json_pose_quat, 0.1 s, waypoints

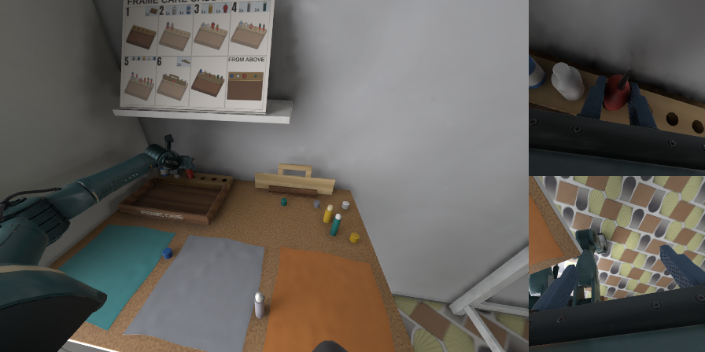R 255 -352 180, 0 1 -100, 0 -100 -1, 110. L 642 544 87, 74 20 -64, 26 -97 -1, 29. Base. Head 18 33. Camera 114 27 472, 80 26 -55, 31 -95 0
{"right": {"position": [0.255, -0.352, 0.180], "rotation": [0.004, -1.000, 0.000, 0.001], "gripper": 0.110}, "left": {"position": [0.642, 0.544, 0.087], "rotation": [0.059, -0.899, -0.115, -0.419], "gripper": 0.029}, "base": [0.000, 0.000, 0.000], "head": [0.314, 0.578]}

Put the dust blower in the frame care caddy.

{"right": {"position": [0.256, -0.352, 0.180], "rotation": [0.000, -1.000, 0.000, 0.000]}, "left": {"position": [0.643, 0.544, 0.078], "gripper": 0.024}, "head": [0.305, 0.584]}
